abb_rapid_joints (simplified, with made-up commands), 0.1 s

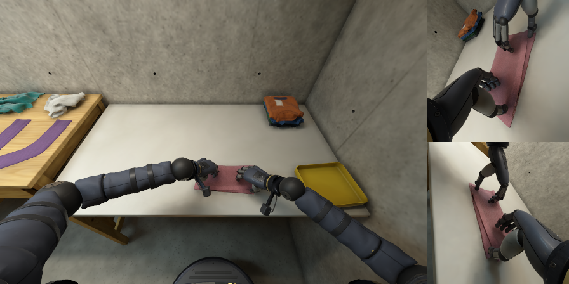R joints 7 43 -38 111 39 -38 -6, 455 -136 24, 21 11 -97, 66 71 23, 52, tips 15 13 124, 21 80 125, 4 81 125, -13 81 121, -28 82 109. L joints 48 32 -82 101 31 -51 29, 482 23 22, 7 6 -100, -67 74 0, 51, tips 15 -14 125, 21 -80 126, 4 -80 125, -12 -80 121, -28 -82 109. Torso joints 740. Base. Head 0 49. Camera 126 0 669, 66 0 -75, 0 -100 0
T_ROB_R: MoveAbsJ [7.5,42.8,-38.0,111.4,38.6,-38.3,-6.5], v10, fine, tool0;
T_ROB_R: g_MoveTo 52.1;
T_ROB_R: Set_thumb [14.7,13.3,123.7];
T_ROB_R: Set_index [21.2,80.3,125.2];
T_ROB_R: Set_middle [4.1,80.5,125.5];
T_ROB_R: Set_ring [-12.5,81.3,121.4];
T_ROB_R: Set_little [-27.8,82.4,109.3];
T_ROB_L: MoveAbsJ [47.9,31.5,-81.7,101.2,30.6,-50.9,28.8], v10, fine, tool0;
T_ROB_L: g_MoveTo 50.6;
T_ROB_L: Set_thumb [15.4,-14.3,124.8];
T_ROB_L: Set_index [21.1,-79.8,125.6];
T_ROB_L: Set_middle [3.9,-79.9,125.3];
T_ROB_L: Set_ring [-12.3,-79.7,121.4];
T_ROB_L: Set_little [-27.7,-81.5,109.3];
Set_torso [739.8];
Set_base [0.0,0.0,0.0];
Set_head [0.0,48.7];

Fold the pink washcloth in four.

T_ROB_R: MoveAbsJ [7.4,42.7,-38.2,110.7,38.8,-37.8,-6.9], v30, fine, tool0;
T_ROB_R: g_MoveTo 52.6;
T_ROB_R: Set_thumb [15.1,13.0,123.9];
T_ROB_R: Set_index [21.3,80.7,125.1];
T_ROB_R: Set_middle [3.9,80.3,124.7];
T_ROB_R: Set_little [-28.4,81.6,109.8];
T_ROB_L: MoveAbsJ [48.0,31.5,-81.7,100.9,30.8,-50.8,28.7], v20, fine, tool0;
T_ROB_L: g_MoveTo 51.0;
T_ROB_L: Set_thumb [15.2,-13.4,123.8];
T_ROB_L: Set_index [21.3,-79.6,125.8];
T_ROB_L: Set_middle [3.9,-78.9,125.3];
T_ROB_L: Set_ring [-12.3,-79.9,121.4];
T_ROB_L: Set_little [-28.3,-81.7,109.3];
Set_base [-0.1,0.0,0.0];
